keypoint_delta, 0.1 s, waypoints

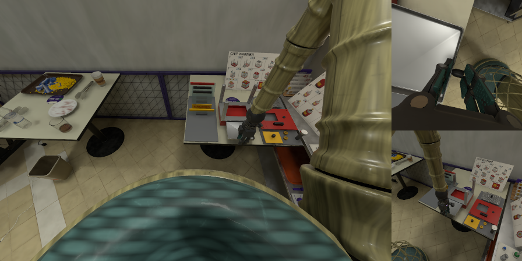R 292 705 434, 1 100 0, -3 0 -100, 29. Base. Camera 767, 0 81 58, 100 0 0

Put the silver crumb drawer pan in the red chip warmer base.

R501500529497500474498500530 B500500499
